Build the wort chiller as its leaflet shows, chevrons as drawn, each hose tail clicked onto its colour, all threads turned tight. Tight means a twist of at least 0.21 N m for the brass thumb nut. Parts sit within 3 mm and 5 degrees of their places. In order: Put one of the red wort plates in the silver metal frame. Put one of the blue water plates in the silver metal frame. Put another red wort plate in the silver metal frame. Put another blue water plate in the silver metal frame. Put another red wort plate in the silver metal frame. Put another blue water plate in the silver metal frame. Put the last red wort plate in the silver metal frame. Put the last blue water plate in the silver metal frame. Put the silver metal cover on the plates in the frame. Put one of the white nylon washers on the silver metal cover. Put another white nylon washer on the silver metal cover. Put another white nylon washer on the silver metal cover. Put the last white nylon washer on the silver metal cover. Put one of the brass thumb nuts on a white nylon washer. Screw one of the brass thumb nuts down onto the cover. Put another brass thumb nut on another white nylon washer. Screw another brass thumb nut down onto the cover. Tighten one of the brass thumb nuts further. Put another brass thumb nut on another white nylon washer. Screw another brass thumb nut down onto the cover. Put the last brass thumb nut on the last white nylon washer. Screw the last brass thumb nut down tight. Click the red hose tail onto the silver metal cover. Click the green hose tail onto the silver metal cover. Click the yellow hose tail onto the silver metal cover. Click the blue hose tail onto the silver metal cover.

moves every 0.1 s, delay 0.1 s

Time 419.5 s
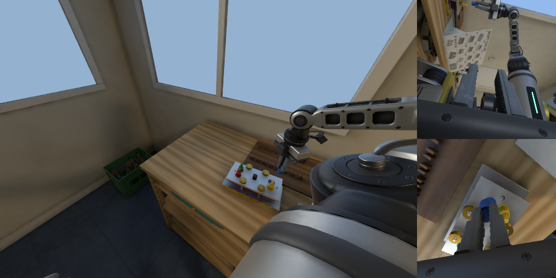C536 R570603341501600500523500403010e611519289 L441583263592500540501400500025e384530192

R495508499
hold
R500501500
hold
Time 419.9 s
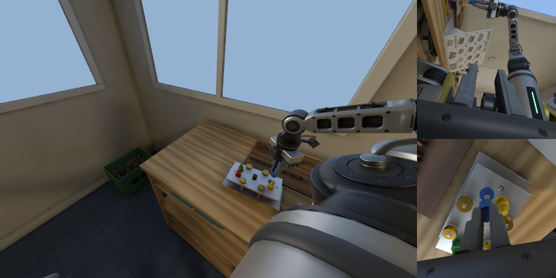C536 R566606340500600500522500403010e611521292 L441583263592500540501400500025e384530192

hold
R501502500
R501505500
R501510500
R501513499
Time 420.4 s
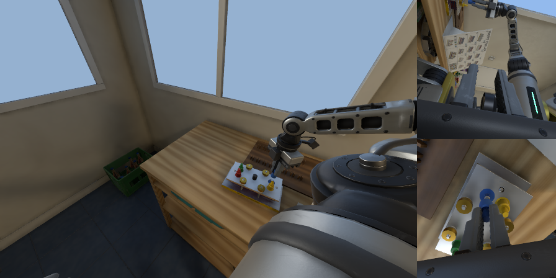C536 R567608340500600500523500403010e610521292 L441583263592500540501400500025e384530192

R501513499
R501511499
R500509500
R500508500
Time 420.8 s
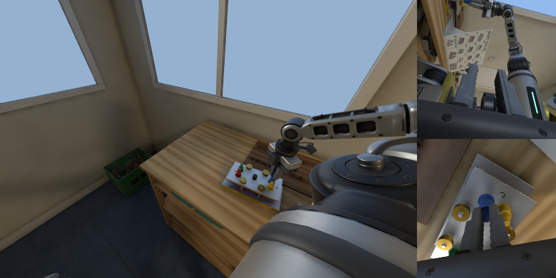C536 R567613340500600500523500403010e610522294 L441583263592500540501400500025e384530192

R501508500
R501507500
R500506500
R500504500
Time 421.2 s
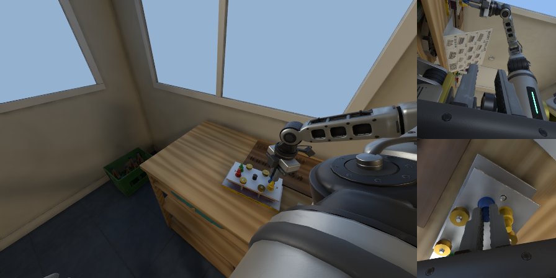C536 R567616340500600500523500403010e609522296 L441583263592500540501400500025e384530192

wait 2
R501505500
R501507500
R501510500
R501513500
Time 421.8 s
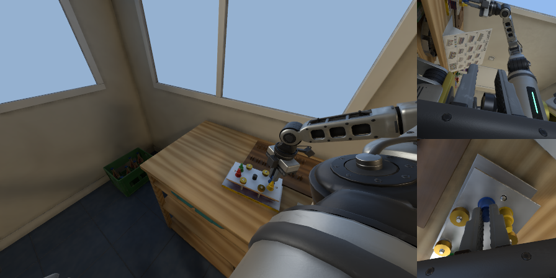C536 R567616340500600501522501403010e609522296 L442583263592500540501400500025e384530192

R501514500
R501514500
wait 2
R501510500
R501505500
